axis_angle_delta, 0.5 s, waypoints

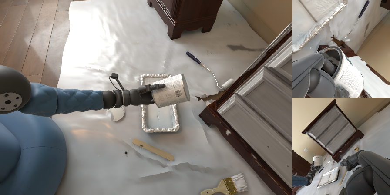R 432 -79 370, -55 81 -20, 84 53 -13, 96, tips 17 -13 122, 29 106 123, 6 107 125, -18 107 121. L 443 630 306, 68 50 54, -29 -48 82, 0, tips 17 -32 123, 24 -48 124, 6 -47 123, -13 -51 121. Camera 552 329 761, -26 43 -87, 83 56 3

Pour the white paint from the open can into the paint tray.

right position: 0.0 0.1 -0.1; rotation: -0.22 -0.91 0.35 0.1
left position: 0.0 0.0 -0.1; rotation: 0.59 -0.79 0.18 0.1; thumb: 0.3 -2.8 -1.2; index: -0.2 2.1 -1.2; middle: 0.0 0.2 -0.1; ring: 0.0 0.5 -0.2
